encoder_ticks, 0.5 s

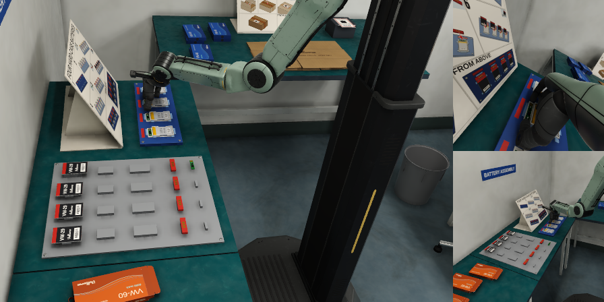R joints 40 18 65 -29 -53 67, 515 -450 6, 19 -3 -98, -3 -100 2, 30, tips 21 21 129, 22 90 130, 8 52 86, -13 49 76. Torso joints 771. Base. Camera 628 1054 911, -23 -77 -59, -97 21 9
2506,2252,2785,1714,1441,2806,30,21,21,129,22,90,130,8,52,86,-13,49,76,771,0,0,2048

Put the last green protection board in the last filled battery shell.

2498,2227,2867,1728,1388,2782,30,22,23,129,22,90,131,8,52,90,-13,48,80,771,0,0,2048
